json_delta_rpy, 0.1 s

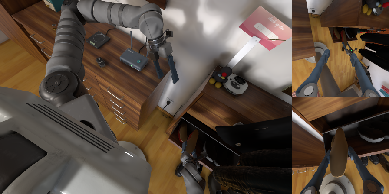R 470 -147 694, 59 32 -74, 33 -93 -14, 55. L 431 186 1094, 16 -50 -85, 19 -83 53, 76. Camera 108 -50 1621, 31 34 -89, 84 -54 9

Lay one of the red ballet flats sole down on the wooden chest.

{"right": {"position": {"x": -7.7, "y": 15.8, "z": 9.5}, "rotation": {"roll": 3.8, "pitch": 1.6, "yaw": -0.8}, "grip": 0.36}, "left": {"position": {"x": 4.0, "y": 2.5, "z": -3.2}, "rotation": {"roll": -2.9, "pitch": -0.5, "yaw": 1.2}}}
